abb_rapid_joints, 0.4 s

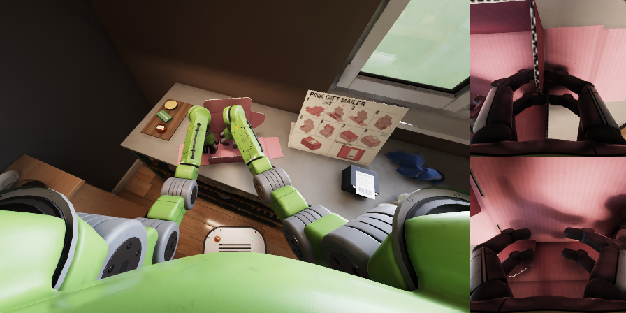R joints -23 17 36 47 142 108 73, 601 9 33, 20 2 -98, -9 100 0, 45, tips 18 -31 130, 18 31 130, -18 31 130, -18 -30 130. L joints -6 8 37 59 47 -130 -35, 552 144 24, 0 0 -100, -3 100 0, 0, tips 19 -1 136, 18 -15 142, -18 -8 123, -18 9 123. Torso joints 713. Base. Head 0 60. Camera 99 1 743, 50 0 -87, 0 -100 0
T_ROB_R: MoveAbsJ [-23.2,16.6,35.8,47.5,142.1,107.8,73.2], vmax, fine, tool0;
T_ROB_R: g_MoveTo 45.5;
T_ROB_R: Set_thumb [18.5,-30.7,130.4];
T_ROB_R: Set_index [18.4,30.8,130.4];
T_ROB_R: Set_middle [-18.4,30.6,130.3];
T_ROB_R: Set_ring [-18.4,-29.7,130.4];
T_ROB_L: MoveAbsJ [-6.5,8.1,36.9,58.7,47.2,-130.1,-35.0], vmax, fine, tool0;
T_ROB_L: g_MoveTo 0.0;
T_ROB_L: Set_thumb [18.9,-1.4,135.7];
T_ROB_L: Set_index [18.4,-15.1,142.1];
T_ROB_L: Set_middle [-18.4,-7.9,123.3];
T_ROB_L: Set_ring [-18.4,8.8,123.4];
Set_torso [712.8];
Set_base [0.0,0.0,0.0];
Set_head [0.1,60.1];

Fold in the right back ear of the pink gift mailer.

T_ROB_R: MoveAbsJ [-22.8,14.4,41.8,43.8,136.9,123.8,64.4], vmax, fine, tool0;
T_ROB_R: g_MoveTo 45.9;
T_ROB_R: Set_thumb [18.5,-30.6,130.4];
T_ROB_R: Set_index [18.4,30.2,130.8];
T_ROB_R: Set_middle [-18.4,31.1,129.7];
T_ROB_R: Set_ring [-18.4,-31.4,130.5];
T_ROB_L: MoveAbsJ [-6.6,8.3,36.4,58.3,46.9,-129.7,-35.3], vmax, fine, tool0;
T_ROB_L: Set_thumb [18.9,-8.8,130.6];
T_ROB_L: Set_index [18.4,-2.3,136.6];
T_ROB_L: Set_middle [-18.4,0.8,119.1];
T_ROB_L: Set_ring [-18.4,-0.8,118.3];
Set_base [0.0,0.1,0.0];
